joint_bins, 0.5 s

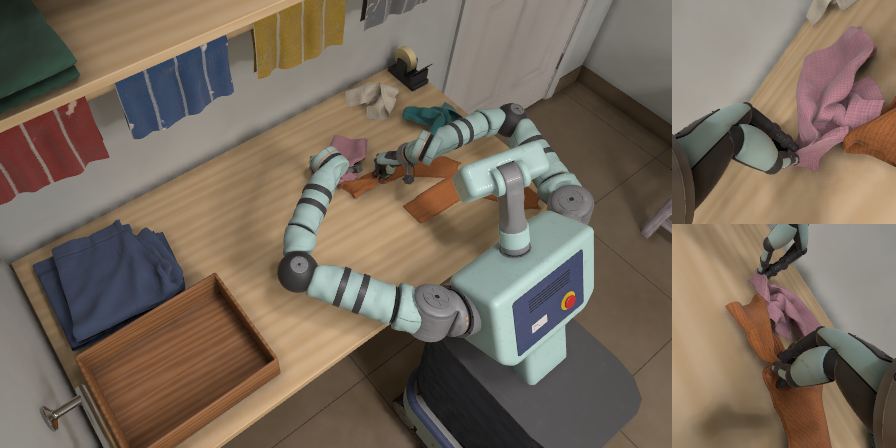R joints 112 47 -65 110 91 -99 99, 588 7 815, 2 1 -100, 94 33 2, 0, tips 19 44 101, 20 55 108, 4 32 99. L joints 110 69 -67 100 95 -82 72, 679 163 828, 1 -1 -100, -98 21 -1, 0, tips 10 -29 104, 18 -39 104, 4 -40 105. Torso joints 42. Base. Camera -118 731 2052, 44 -35 -83, -60 -80 2

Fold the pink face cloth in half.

128 128 128 128 128 128 128 0 128 128 128 128 128 128 128 128 128 125 133 130 127 129 131 120 0 128 128 128 128 128 128 128 128 128 128 128 128 128
